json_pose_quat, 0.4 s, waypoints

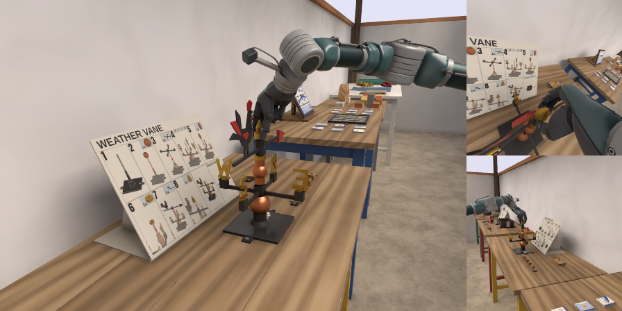R 719 -8 255, 21 8 -98, 43 -90 2, 20, tips 14 29 124, 24 64 125, 6 63 125, -10 41 57, -22 42 51. Base. Camera 571 777 429, 26 -92 -28, -96 -26 -2
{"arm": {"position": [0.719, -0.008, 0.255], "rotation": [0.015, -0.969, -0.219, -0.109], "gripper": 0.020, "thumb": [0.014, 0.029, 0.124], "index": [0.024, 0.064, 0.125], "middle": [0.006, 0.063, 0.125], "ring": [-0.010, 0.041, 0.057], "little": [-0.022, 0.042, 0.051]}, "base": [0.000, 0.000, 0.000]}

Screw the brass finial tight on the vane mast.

{"arm": {"position": [0.720, -0.009, 0.256], "rotation": [0.037, -0.903, -0.415, -0.101], "gripper": 0.023, "thumb": [0.014, 0.027, 0.124], "index": [0.024, 0.065, 0.126], "middle": [0.006, 0.064, 0.125], "ring": [-0.011, 0.041, 0.057], "little": [-0.022, 0.042, 0.052]}}
